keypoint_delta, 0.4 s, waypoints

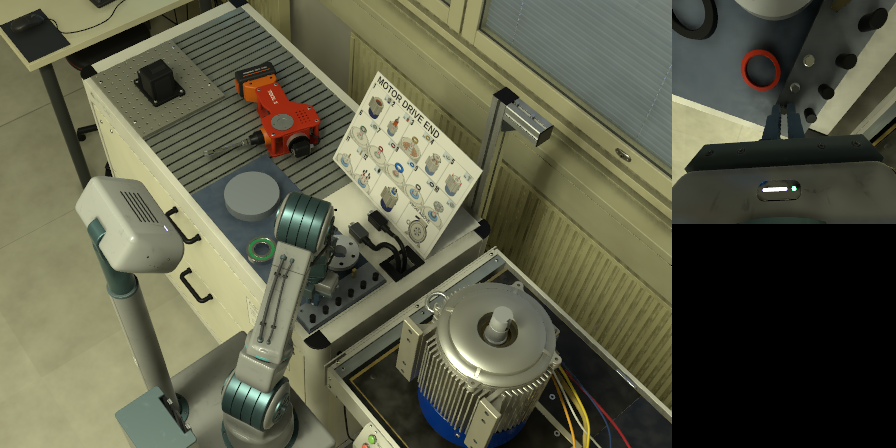R -23 1759 1051, 0 100 1, 92 1 -39, 9. Base. Camera 1798, 1 81 59, 100 -2 0

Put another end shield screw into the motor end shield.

R579380491507499497492499503
